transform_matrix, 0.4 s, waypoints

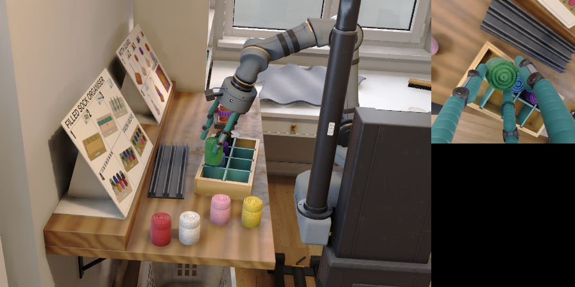R 199 438 165, 11 33 -94, 28 90 34, 55. Base. Camera -1170 422 839, 90 1 -45, 4 -100 6
matrix: -0.955 0.278 0.107 0.199 0.298 0.897 0.326 0.438 -0.005 0.343 -0.939 0.165; gripper: 0.055
base: 0.000 0.000 0.000

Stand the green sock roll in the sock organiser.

matrix: -0.955 0.278 0.107 0.199 0.298 0.897 0.326 0.436 -0.005 0.343 -0.939 0.108; gripper: 0.049
